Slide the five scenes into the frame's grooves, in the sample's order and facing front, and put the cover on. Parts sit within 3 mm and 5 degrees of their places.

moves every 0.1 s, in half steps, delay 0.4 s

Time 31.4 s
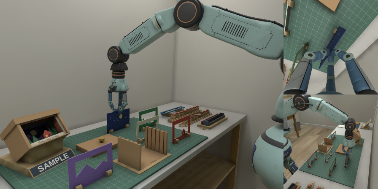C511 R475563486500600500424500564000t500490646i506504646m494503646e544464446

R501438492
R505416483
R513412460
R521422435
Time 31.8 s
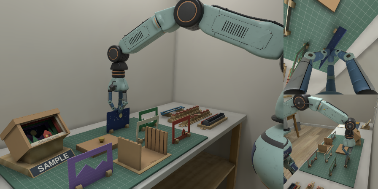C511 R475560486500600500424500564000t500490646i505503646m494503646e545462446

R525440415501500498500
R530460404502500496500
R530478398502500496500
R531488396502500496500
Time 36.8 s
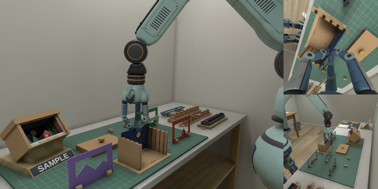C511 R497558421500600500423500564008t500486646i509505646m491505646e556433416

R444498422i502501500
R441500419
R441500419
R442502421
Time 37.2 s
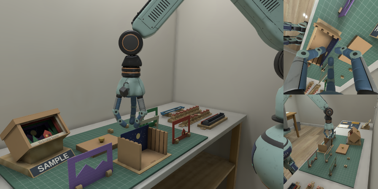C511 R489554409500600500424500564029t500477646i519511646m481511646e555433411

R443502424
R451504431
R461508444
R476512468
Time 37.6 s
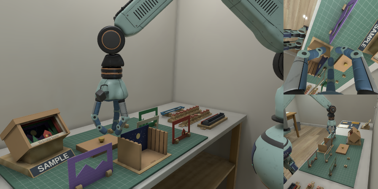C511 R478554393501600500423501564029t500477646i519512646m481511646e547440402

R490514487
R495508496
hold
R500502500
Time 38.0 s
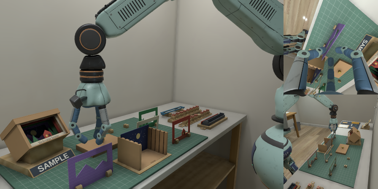C511 R469556381501600500424501564029t500477646i520512646m481511646e541447396

hold
R502500501
hold
R502504501t500505500i496498500m504498500
R502514501502502501500
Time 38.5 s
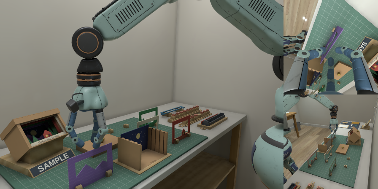C511 R468557380500600500423500564029t500477646i520512646m481511646e541448396

R502520501t500505500i496498500m504498500
R500522500t500505500i496497500m504497500
R500518500t500505500i496497500m504497500
R501512498t500505500i496497500m504497500
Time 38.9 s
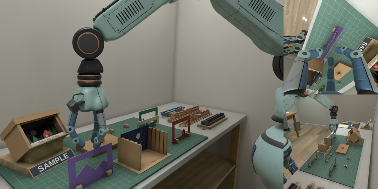C511 R469559380500600500424500565022t500481647i517510646m483510646e541449396

R503506497t500505500i496498500m504498500
R503504497t500505500i496498500m504498500
R503500497t500505500i496498500m504498500
Rt500503500i496497500m504497500
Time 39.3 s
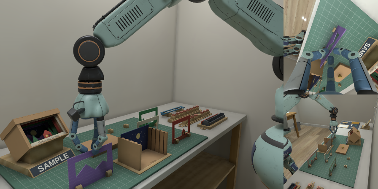C511 R469562380500600500424500565012t500487647i512507647m488507647e539450395

Rt500499500i500499500m505497500
Rm505496499
Rt500505498i496497498m503497498
Rt500510495i489494494m509494493
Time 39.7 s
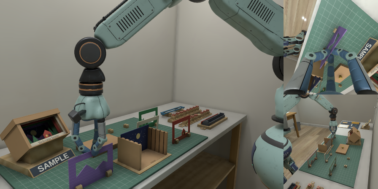C511 R470562380500600500424500565005t500490647i509506647m491506647e540450395

R500492500t500515493i484491490m514491490
R500478500t500515492i484490489m516490488
R502454501t500514493m515490490
R505428504m515490489
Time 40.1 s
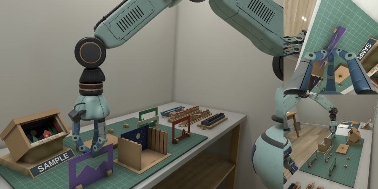C511 R470562380500600500424500565002t500490647i507505646m494505647e540450395

R512412514m514490490
R523410527
R537424546501500498500
R553446566502500496500
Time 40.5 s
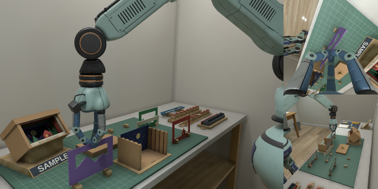C511 R470550380500600500424499565000t500492647i506505646m495505646e543445396

R561470576504500495500
R563486581504500495500
R565496582504500495500
R567500583504500495500
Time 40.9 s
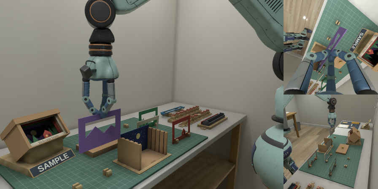C511 R480536392501600501424500565000t500492647i506505646m495505646e554433402

R561502576
R550504562503500497500
R533508544
R517514522
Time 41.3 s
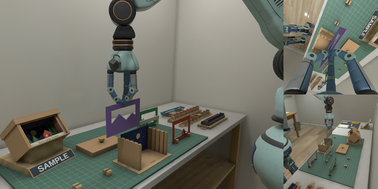C511 R494535410503600504424500565000t500492647i506505646m495505646e564425409

R506514507
hold
hold
R500500500
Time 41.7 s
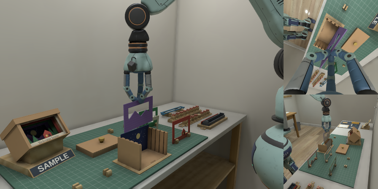C511 R500536418504600505424500565000t500492647i506505646m495505646e568423412

hold
R500504500498500499500
R500510500496500498500
R497512501m513491491
R497512501
R500510500
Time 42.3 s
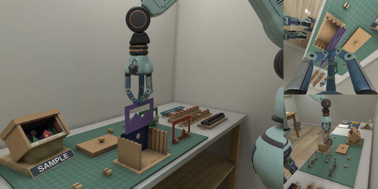C511 R500537419504600505424500565000t500492647i506505646m495505646e568423412

R501510498
R499510497
R495510496
R495510496
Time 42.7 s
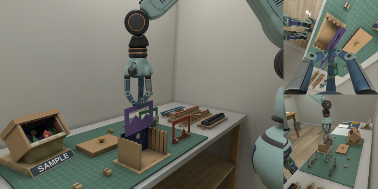C511 R500540419505600503424502565000t500492647i506505646m495505646e566425413

R499510497497498501500
R502508501
hold
R500502500
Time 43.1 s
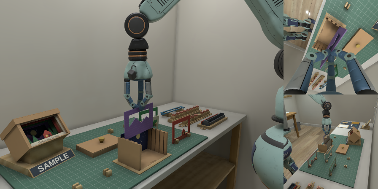C511 R499542418505600503424502565000t500492647i506505646m495505646e564426413

hold
Rm514490490
R502506501499502502500
R503516503497502503500
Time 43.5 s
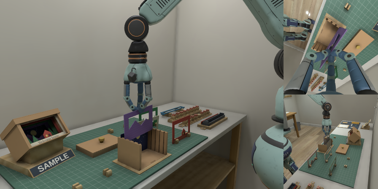C511 R500544418504600502423502564000t500492647i506505646m495505646e564426413

R504532506494500504500
R504548506493500506500
R505558504496500505500
R502558501
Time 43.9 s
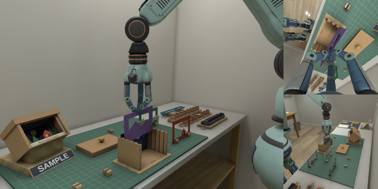C511 R500545418503600501424502565000t500492647i506505646m495505646e564426414

R500548500
R500534500
R502520501
hold
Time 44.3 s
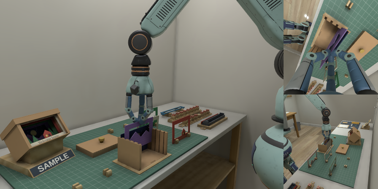C511 R501557419501600498424502565000t500492647i506505646m495505646e559430416

hold
hold
Rt500507496i492495495m507495495
R501498498t500499500i499500500m501500500
